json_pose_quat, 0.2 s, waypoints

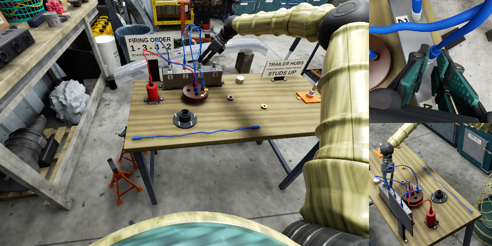R 1000 -405 167, 38 43 -82, 75 -66 0, 15. Base. Camera 125 -24 620, 67 -20 -72, -29 -96 0
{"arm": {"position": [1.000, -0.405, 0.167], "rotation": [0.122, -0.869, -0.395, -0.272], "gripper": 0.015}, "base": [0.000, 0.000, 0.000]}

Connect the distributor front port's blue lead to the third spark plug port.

{"arm": {"position": [1.000, -0.405, 0.147], "rotation": [0.118, -0.872, -0.400, -0.255], "gripper": 0.000}}
